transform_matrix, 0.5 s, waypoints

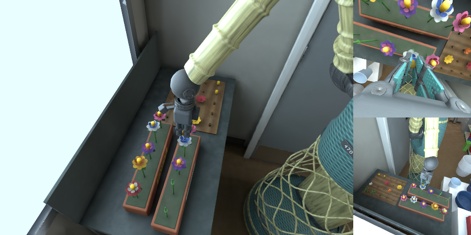R 689 -227 264, 1 -1 -100, -48 -88 0, 12. Base. Camera 808 222 912, -13 -62 -78, -97 22 -2
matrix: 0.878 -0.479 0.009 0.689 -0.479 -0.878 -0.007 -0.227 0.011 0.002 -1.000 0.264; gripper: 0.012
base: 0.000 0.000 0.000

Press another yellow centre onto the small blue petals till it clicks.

matrix: 0.878 -0.479 0.008 0.685 -0.479 -0.878 -0.007 -0.222 0.010 0.002 -1.000 0.249; gripper: 0.000
